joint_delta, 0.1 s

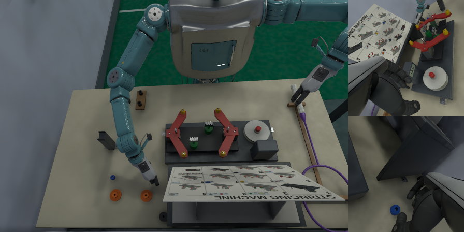R joints 68 38 -58 60 74 -51 -19, 660 -294 33, -1 0 -100, 87 50 -1, 21, tips 17 22 106, 17 72 108, 6 44 74. L joints 109 85 -83 125 101 -65 -3, 427 300 264, 0 0 -100, -73 69 0, 40, tips 15 -19 124, 24 -74 125, 6 -74 125. Torso joints 247. Base. Camera 868 -117 972, -47 -8 -88, 0 100 -9

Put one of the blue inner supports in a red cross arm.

R495496501492500507493499t500501500i500499500m500500500 L500500500500500500500501t500500500i500500500m500500500 B500500500
